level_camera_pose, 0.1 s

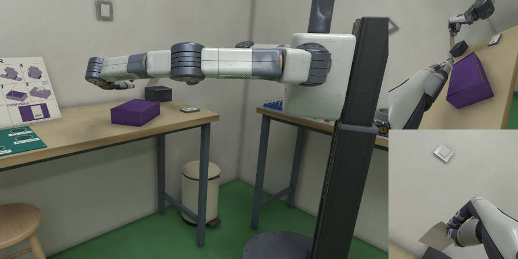R -175 185 1522, -62 50 60, -36 -87 34, 0, tips 15 40 124, 21 50 125, 4 52 125, -12 46 121, -28 49 109. L -281 259 1108, 2 93 38, -5 38 -92, 28, tips 55 -104 74, 27 -141 100, 4 -153 102, -18 -145 97, -39 -120 89. Camera 1186, 1 31 95, 100 -3 0
R456546630438550560464413534000t500500500i500500500m500500500r500500500l500500500 L430565527502593538495538408028t500500500i500500500m500500500r500500500l500500500

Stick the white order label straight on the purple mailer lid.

R453547618431550553460413530000t501510496i499492498m500496498 Li500497496l499498497
